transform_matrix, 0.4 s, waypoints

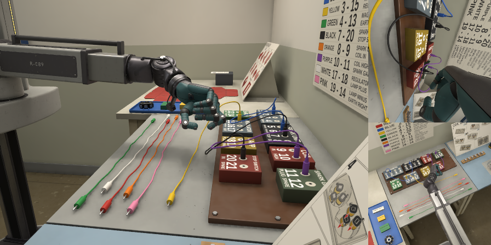R 747 -166 107, 8 -87 -48, 99 10 -1, 6, tips 18 30 104, 18 66 105, 6 36 86, -9 31 79, -18 32 70. Base. Camera 829 -762 314, -19 93 -30, 98 20 -2
matrix: -0.057 0.995 0.084 0.747 0.479 0.101 -0.872 -0.166 -0.876 -0.009 -0.482 0.107; gripper: 0.006; thumb: 0.018 0.030 0.104; index: 0.018 0.066 0.105; middle: 0.006 0.036 0.086; ring: -0.009 0.031 0.079; little: -0.018 0.032 0.070
base: 0.000 0.000 0.000

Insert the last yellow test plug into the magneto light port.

matrix: -0.028 0.999 0.046 0.719 0.522 0.054 -0.851 -0.253 -0.852 0.000 -0.523 0.086; gripper: 0.007; thumb: 0.018 0.029 0.103; index: 0.018 0.065 0.105; ring: -0.009 0.031 0.078; little: -0.018 0.033 0.071
